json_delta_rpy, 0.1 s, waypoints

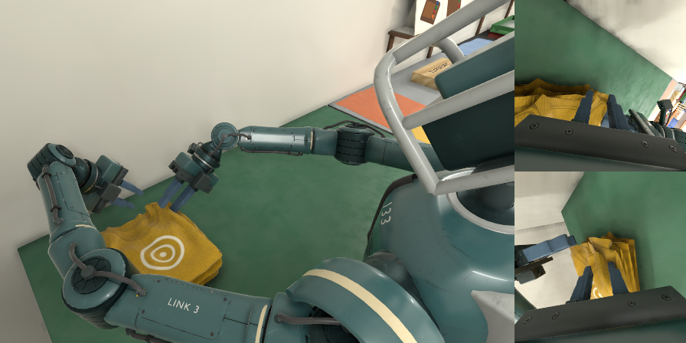R 568 190 77, 7 78 -62, -5 -62 -79, 28. L 628 250 95, 8 -59 -80, 11 -80 59, 26. Base. Camera -24 410 638, 61 -50 -62, -65 -76 -1

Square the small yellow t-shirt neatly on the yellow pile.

{"right": {"position": {"x": -0.2, "y": 0.2, "z": 0.4}, "rotation": {"roll": 0.2, "pitch": -0.1, "yaw": -0.1}}, "left": {"position": {"x": 0.7, "y": 0.5, "z": -0.1}, "rotation": {"roll": 0.5, "pitch": -0.1, "yaw": 0.1}}, "base": {"forward": -0.2, "left": 0.3, "turn_left": 0.0}}
